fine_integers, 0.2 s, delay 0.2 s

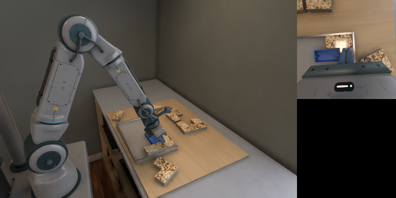R 510 63 71, 42 4 -91, 9 -100 0, 2. Base. Camera 210 -537 628, 32 83 -45, 93 -36 0
51036,6279,7071,-30452,-1318,-6767,196,0,0,0

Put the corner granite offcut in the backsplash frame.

48904,1741,8030,-30018,-3675,-6394,8195,-16,0,-1
